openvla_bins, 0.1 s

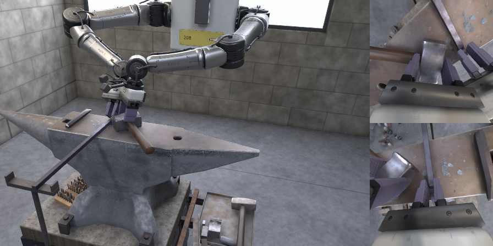R -270 -33 1074, -21 93 -29, -97 -15 21, 14. L -204 -28 1018, -26 91 32, -47 -41 78, 49. Base. Camera 914, 4 -89 -45

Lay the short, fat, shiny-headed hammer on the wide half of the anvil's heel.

128 128 128 128 128 128 1 128 126 128 128 128 128 105 128 128 128
